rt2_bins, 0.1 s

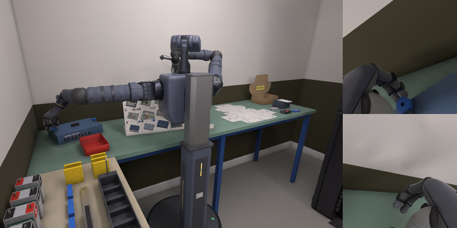R 464 -144 329, 0 0 -100, 86 -50 0, 30, tips 15 24 124, 24 69 125, 6 69 125, -10 40 66, -21 39 60. L 392 729 84, 0 0 -100, 35 -94 0, 20, tips 16 -27 124, 24 -62 125, 6 -62 125, -10 -40 66, -21 -39 60. Base. Camera -947 565 547, 86 -42 -31, -44 -90 1

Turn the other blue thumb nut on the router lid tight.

0 128 128 128 128 128 128 176 128 128 128 128 128 128 128 128 128 128 128 128 128 128 128 128 128 128 128 127 86 248 129 123 126 127 131 127 128 131 127 128 128 128 128 128 128 128 128 128
